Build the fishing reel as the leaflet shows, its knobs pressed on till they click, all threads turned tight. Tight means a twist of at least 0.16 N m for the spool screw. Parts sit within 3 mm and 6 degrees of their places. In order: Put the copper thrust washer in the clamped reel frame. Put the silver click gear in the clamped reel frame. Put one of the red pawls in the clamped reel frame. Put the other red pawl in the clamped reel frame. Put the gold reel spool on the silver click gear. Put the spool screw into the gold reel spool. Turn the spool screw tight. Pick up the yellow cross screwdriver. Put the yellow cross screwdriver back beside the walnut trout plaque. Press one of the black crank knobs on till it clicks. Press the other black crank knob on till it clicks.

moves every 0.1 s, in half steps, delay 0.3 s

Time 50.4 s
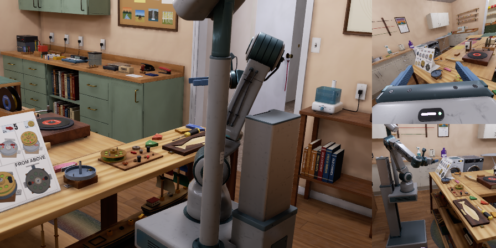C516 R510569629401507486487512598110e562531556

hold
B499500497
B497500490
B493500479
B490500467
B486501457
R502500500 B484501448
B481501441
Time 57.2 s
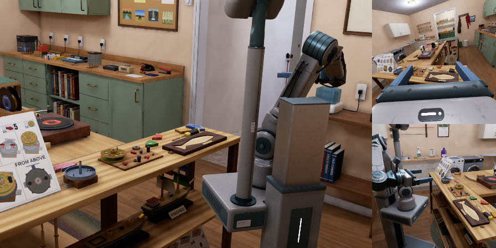C516 R601569696405507529530512595110e617531608

B517502570
B515502565
B513501558
B512501550
B511501543
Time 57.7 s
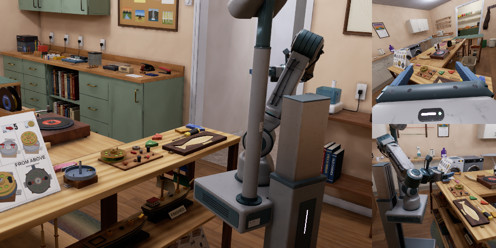C516 R572569704400507503504512599110e611531624

B509501537
R502500500 B507501529
B505501520
B504501512
B502501506
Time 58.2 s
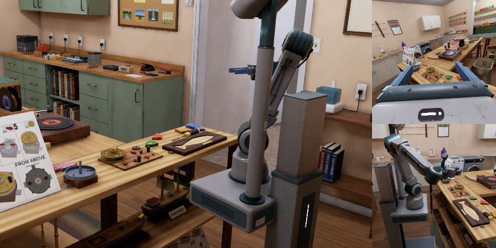C516 R555569705401507488489512599110e606531632

hold
hold
R478512496500500496500 B500500500
R454524494503502492500
R427536490505502488500
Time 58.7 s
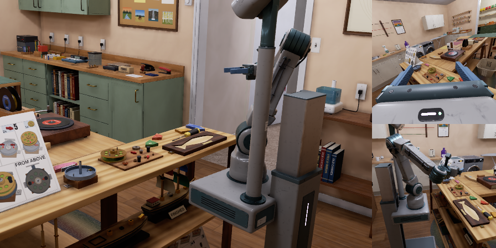C516 R552569705401507485486512598110e605531633

R413542487505502484500
R405548484503504482500e428482492
R403552482503504482500e483496487
R407550478503504484500e537508489
R410548476503504484500e552512496
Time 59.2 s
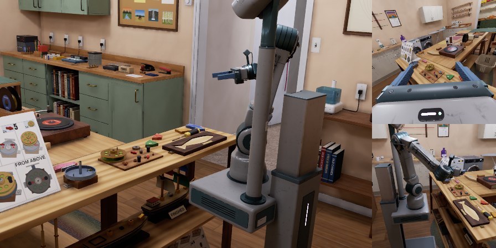C516 R533579703403519488489510599110e589527632

R406548470503504484500e544512504
R407548466503504484500e521506508
R409546462503504484500e495498508
R411546460503504482500
R411548454503504482500e481496514
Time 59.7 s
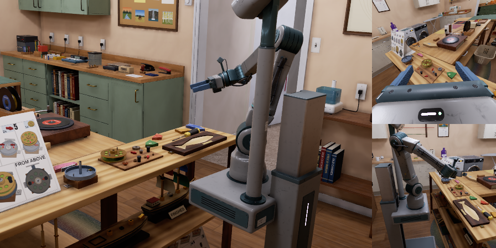C516 R508592696406533491494508599110e597529632

R414548453503506484460
R418548449503506484460
R418550447503504482460
R420550443503504482462
R423550441502504482500e435492505
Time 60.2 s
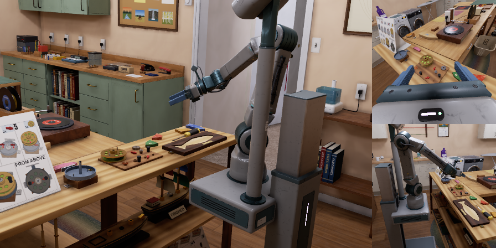C516 R485605684412547496499506600074e589527635

R427550438502504482500
R429552438502506482500
R433556436503506482500
R435558432502506482500
R442558431502506480500e401512432
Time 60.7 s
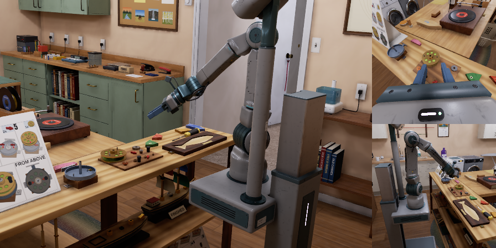C516 R465619669421562501504504600036e569525634

R444560431502506478500
R448558431502504480500e409528412
R455558442502506482500e419536415
R469550459501504488500e434536424
R486542479501502494500
